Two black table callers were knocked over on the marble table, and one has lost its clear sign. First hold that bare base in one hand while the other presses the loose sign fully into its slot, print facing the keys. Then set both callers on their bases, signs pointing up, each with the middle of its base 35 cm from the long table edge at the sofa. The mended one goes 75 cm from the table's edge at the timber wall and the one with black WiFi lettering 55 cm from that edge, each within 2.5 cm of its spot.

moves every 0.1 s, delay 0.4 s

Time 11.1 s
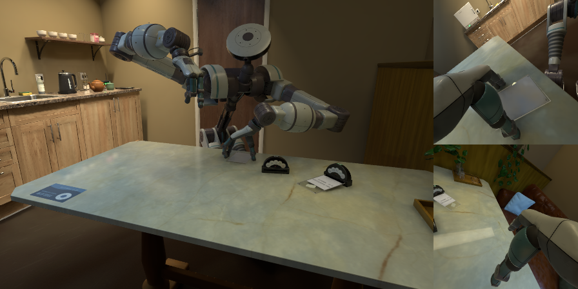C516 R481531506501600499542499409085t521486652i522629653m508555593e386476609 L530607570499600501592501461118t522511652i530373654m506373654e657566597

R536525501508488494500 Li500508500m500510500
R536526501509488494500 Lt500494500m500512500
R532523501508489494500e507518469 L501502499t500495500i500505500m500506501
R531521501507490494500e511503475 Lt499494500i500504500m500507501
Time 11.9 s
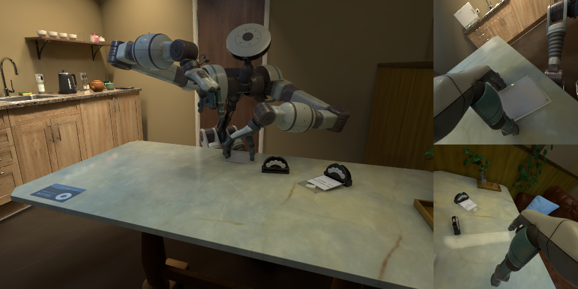C516 R498543507508599514559507420085t521486652i522629653m508555593e388488592 L530607570499600501592501461102t522503653i530382655m506379654e657566597

R531521500507490494500 Lt500495500i500503500m500505500
R533522501507490494500
R533522501507490494500
R533523501507490494500 Li500504500
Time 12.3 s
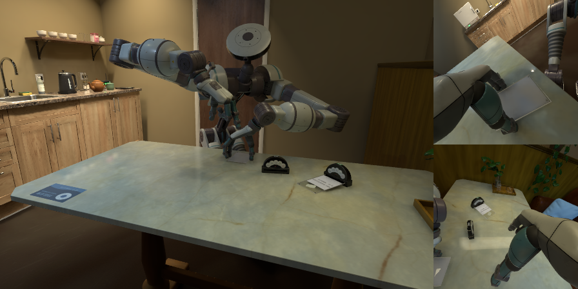C516 R512552509512596525571509431085t521486652i522629653m508555593e395486580 L530607570499600501592501461096t521498654i530385655m506379654e657566597

R534523501507489493500 Lt501496500m500503500
R535524501507489493500 L501501499i500505500
R536525500507489493500 L501501500i500504500
R538525501508488493500 L502501502500502500500t501497500i500503500
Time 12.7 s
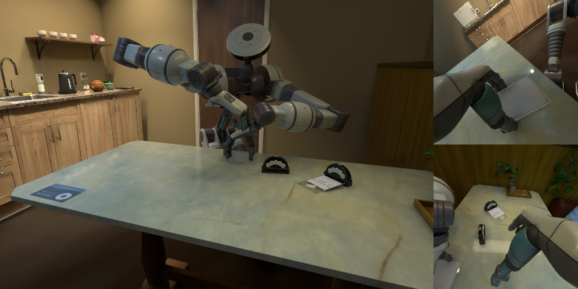C516 R525561510514592537582510443085t521486652i522629653m508555593e405486568 L530607570499600501592501461093t521497653i530385655m505382654e657565597

R540526502508488493500 L503501504500503500500t500499500i500502500
R542528502509488493500 L507501509500506500500
R543529502509487493500 L511501515500510500500t500500501
R536524502507489494500 L514501520500514500500i500501500m501500500
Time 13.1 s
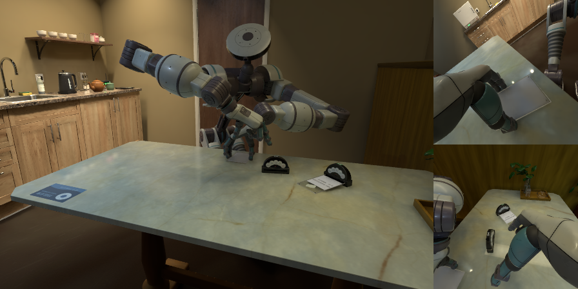C516 R540570510515586549591508459085t521486652i522629653m508555593e417490553 L530607570500600501592501461091t521496653i530386655m505384654e657565597

R524516501505493495500e523528483 L517501523500517499500t501500500
R511507501503497497500e508520492 L517501525500518499500e507496504
R503503501 L517501525501518499500t502498500i500502501m500501501e507496504
L517501523501517499500t501498500e505497504
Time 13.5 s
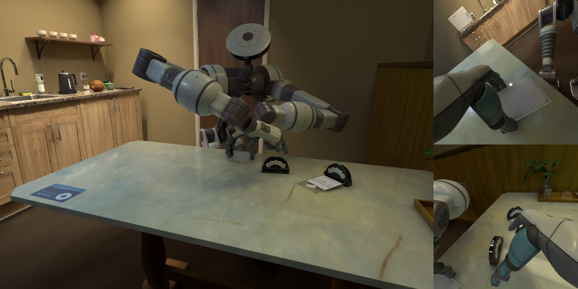C516 R557581512512578562597503478085t521486652i522629653m508555593e436501538 L533607573499600500588501453091t521497653i530386654m505384654e658566599

L516501522501516499500t500499500e504499503
R500500500 L512501516500512499500i501501500
L508501510500508499500m500499500
L504501505
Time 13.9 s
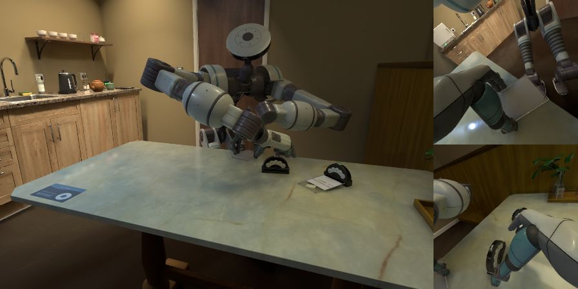C516 R564586512510574567599500485085t521486652i522629653m508555593e442509533 L540607583499600500574500433092t522498653i529385654m506384654e661565601

L502501502501502499500
hold
hold
R501503503
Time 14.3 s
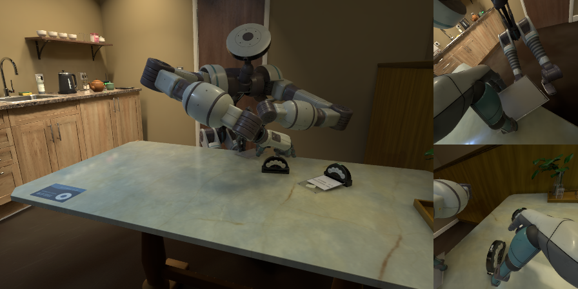C516 R563586512511574566599500484085t521486652i522629653m508555593e442509533 L546607590499600500561500421092t522497653i529386655m506385655e663565602

R502508506e497509500 Le499500499
R502515512e494518500 L500499500t500501500i500499500
R502520516e492521501 L500496500m500499500
R502521518e493520501 L500488501499499501500t500502500m500499500
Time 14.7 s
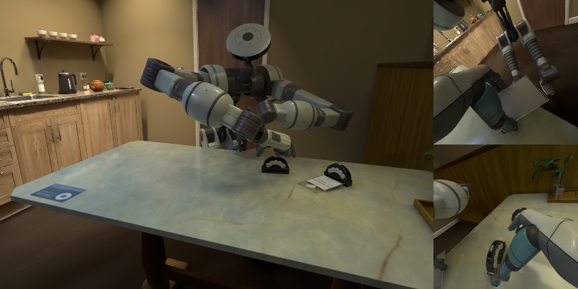C516 R564586512511574566599500484085t521486652i522629653m508555593e442509533 L546607590500600501560501420092t521497653i530386655m506385655e663565602

R503519517e497515500 L502481502499498503500t500498500i500502500m500502500
R502517515500499500500e498510500 L508479506499495507500t500494500i500505500m500505500
R502511509t500501501i500498501e499506500 L514478508499491512500t500490500i500508500m500509500
R502507506t500504501i500495501 L519483512498487517500t500489500i500510500m500511500
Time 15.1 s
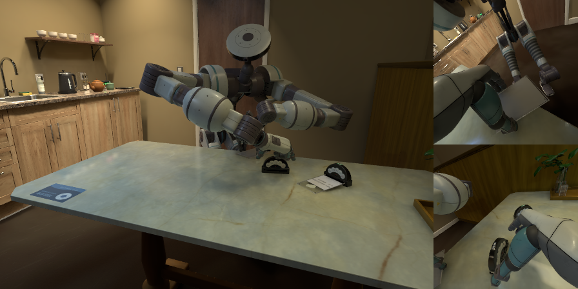C516 R564592517510574567599500484085t521486652i522629653m508555593e440515533 L546606590500600501560501420093t521498653i530385655m506384655e663564602

R501504504 L521488515498485520500t500489500i500511500m500511500
Rt500506501i500497501 L523491517498484521500t500489500i500511500m500511500
Rt500506501i500496501 L523492516498484522500t500490500i500512500m500511500e538516585
Ri500493501 L521496515499485522500t500491500i500512500m500512500e530514586
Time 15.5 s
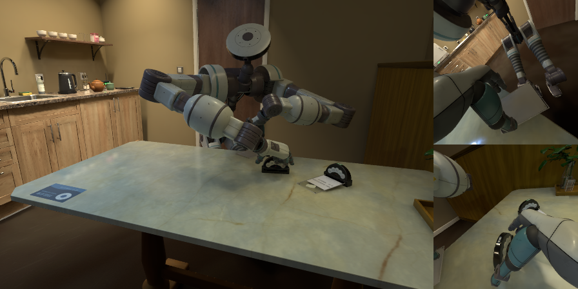C516 R565598523510574566599500485085t521486652i522629653m508555593e439519533 L549597592490599499565506424084t521493653i530390655m506389655e671563609

L519499514501486522500t500492500i500505500m500505500e522514585
Ri500501500 L518503513503486523500t500498500i500505500m500505500
L517506512504487523500t500498500i500502500m500503500
L516507512504487523500m500502500
